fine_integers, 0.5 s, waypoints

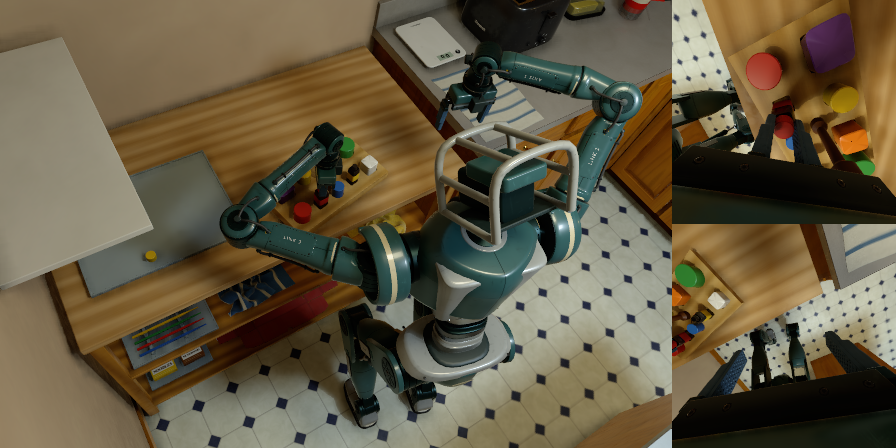R 386 -123 291, 1 0 -100, 0 -100 0, 110. L 381 241 109, 1 0 -100, 98 -18 1, 24. Base. Camera -404 555 1299, 47 -23 -85, -29 -95 10
38644,-12334,29141,31380,2,109,11000,38143,24053,10903,24123,20019,20,2439,0,0,0

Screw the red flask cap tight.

38645,-12325,29135,31379,3,111,11000,38084,23973,10673,30485,7250,47,0,-1,1,-1
